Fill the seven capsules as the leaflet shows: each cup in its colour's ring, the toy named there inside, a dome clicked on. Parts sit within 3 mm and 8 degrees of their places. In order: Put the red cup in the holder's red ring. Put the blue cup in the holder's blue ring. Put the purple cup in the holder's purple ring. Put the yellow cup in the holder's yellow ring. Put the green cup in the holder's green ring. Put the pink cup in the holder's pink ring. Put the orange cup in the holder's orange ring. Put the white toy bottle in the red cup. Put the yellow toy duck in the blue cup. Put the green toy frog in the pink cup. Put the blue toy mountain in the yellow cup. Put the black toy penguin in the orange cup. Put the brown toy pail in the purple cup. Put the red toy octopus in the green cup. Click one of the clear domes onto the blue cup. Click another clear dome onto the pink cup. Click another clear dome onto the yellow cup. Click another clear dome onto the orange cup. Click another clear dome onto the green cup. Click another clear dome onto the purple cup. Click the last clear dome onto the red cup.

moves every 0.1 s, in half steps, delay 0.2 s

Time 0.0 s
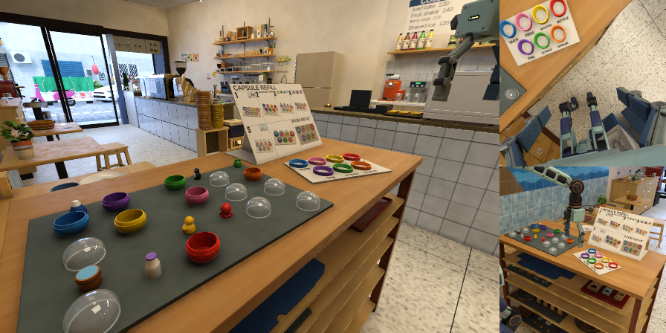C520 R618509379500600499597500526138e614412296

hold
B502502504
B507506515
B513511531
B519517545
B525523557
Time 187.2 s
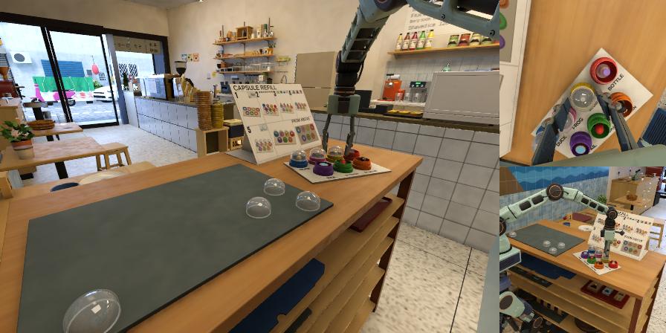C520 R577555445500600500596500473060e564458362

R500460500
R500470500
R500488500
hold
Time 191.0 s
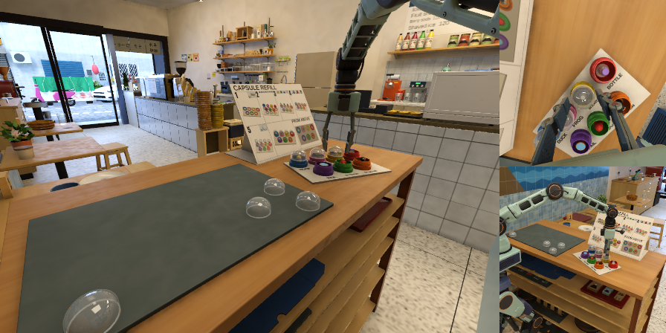C520 R577554445500600500596500473061e565457362

hold
R500500500500500500490
hold
hold
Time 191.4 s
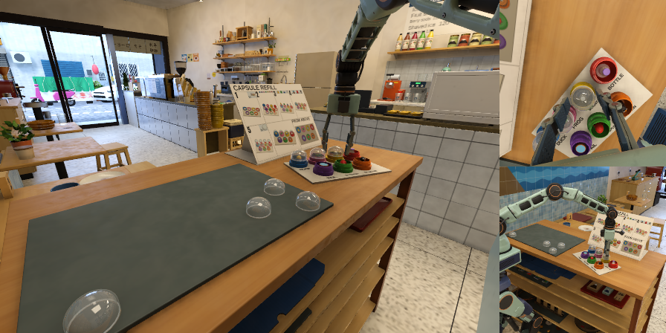C520 R577555445500600500596500473061e565457362

hold
hold
R500496500
R500490500
hold
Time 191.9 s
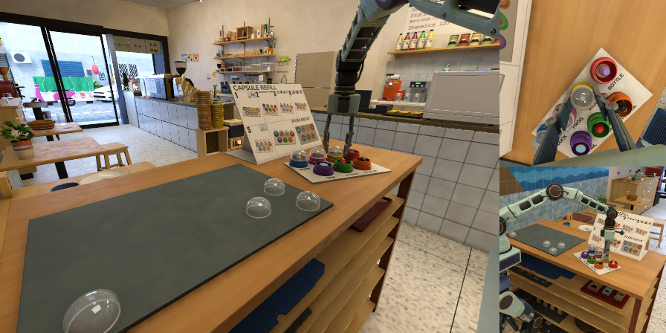C520 R577555445500600500596500473052e565457362

hold
hold
hold
hold
R500506500
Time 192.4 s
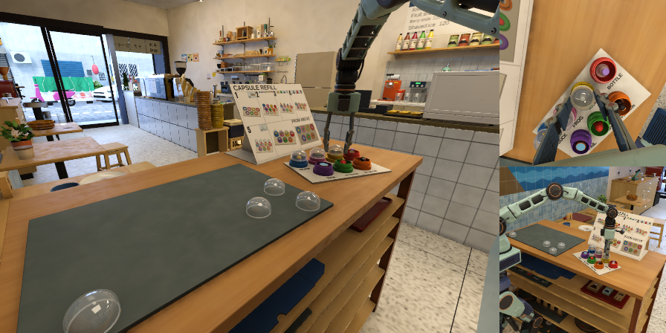C520 R577554445500600500596500473052e565457362

R500510500500500500508
hold
hold
R500500500
hold
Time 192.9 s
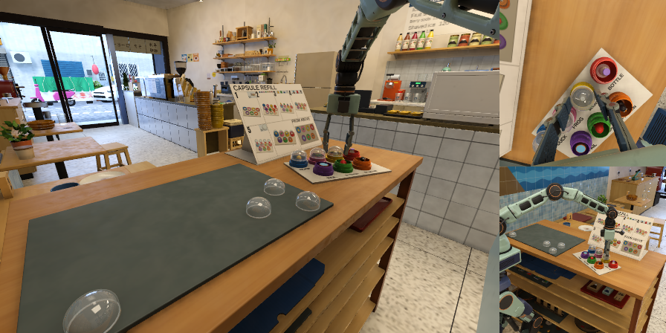C520 R577555445500600500596500473059e565457362

hold
R500474500
R496450495500498500506
R479448474500494500500
R457462449500488500500
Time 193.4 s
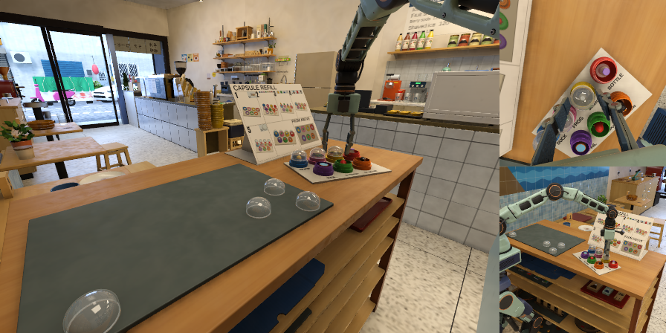C520 R577553445500600500596500473060e565457362

R442478432500478500500
R437490425498470499500e461438443
R433498420498468499500
R430500417498468499500
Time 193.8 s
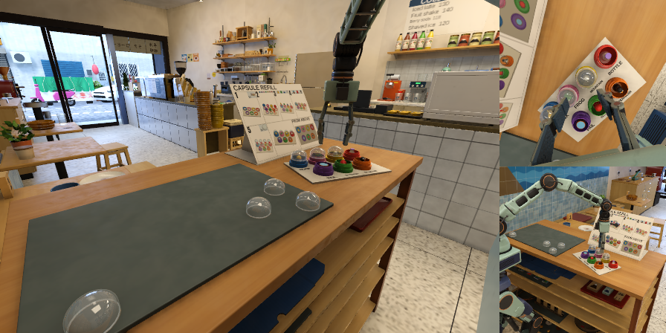C520 R570545437500600501598500480066e560444353

R431500416498470499500
R432500418497474501500
R428500416497472501500
R430498417500472500500
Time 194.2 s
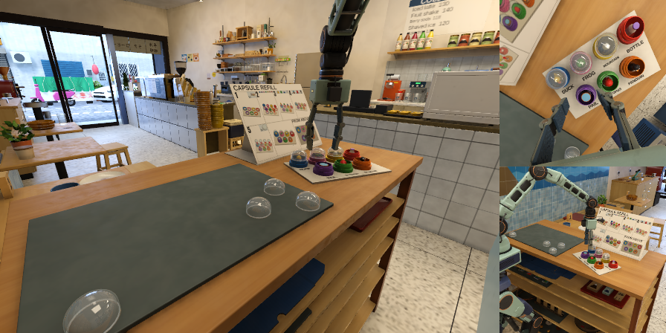C520 R554544417501600501600499506066e553432340

R430500415500472500500
R430500417497472501500
R430500417497472501500
R430500417497470501500
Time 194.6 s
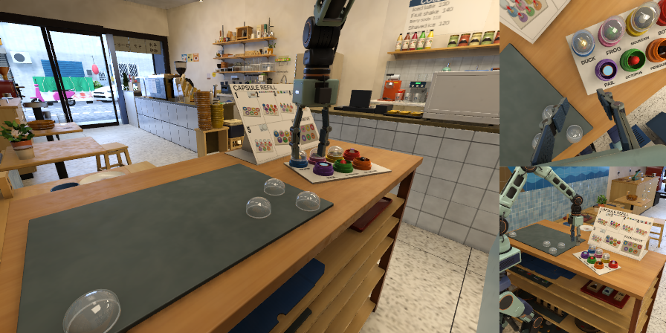C520 R539544398500600501596499527066e551423327

R431500416498472499500
R428502416498472499500
R430502417499470502500
R433502420499468502500
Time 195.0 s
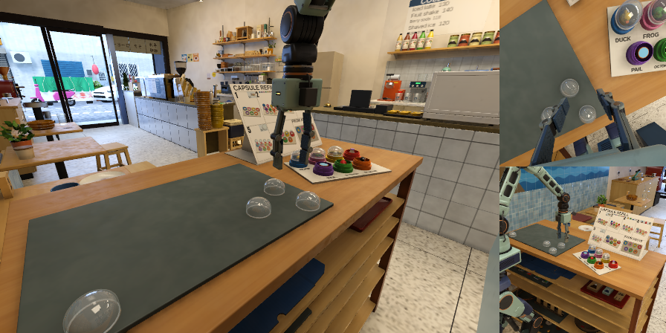C520 R524544380500600501588499548066e549418316

R441506430497472501500
R451514441498478499500
R466522461500488500500
R479524477499496502500
